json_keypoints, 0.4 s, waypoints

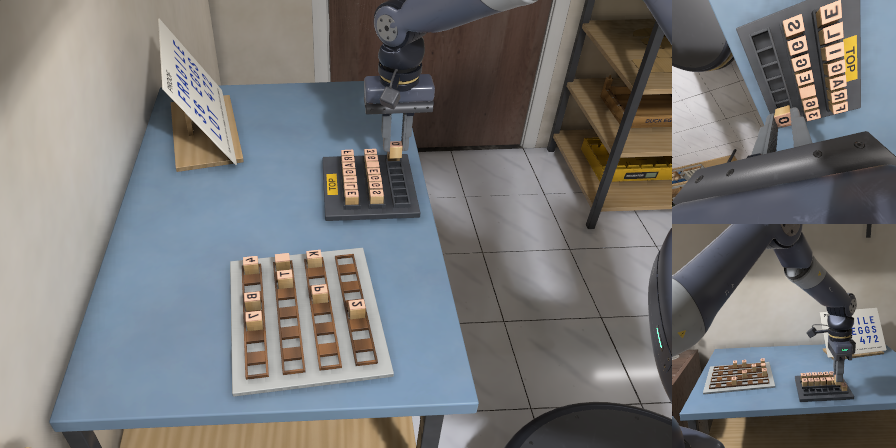R 577 -259 71, -1 0 -100, 94 33 -1, 21. Camera 406 643 698, 22 -71 -67, -96 -29 -1
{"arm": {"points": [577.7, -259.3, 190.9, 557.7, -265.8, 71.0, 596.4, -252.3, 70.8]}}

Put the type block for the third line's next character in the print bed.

{"arm": {"points": [578.1, -260.9, 171.3, 562.3, -265.6, 51.4, 591.9, -255.6, 51.2]}}
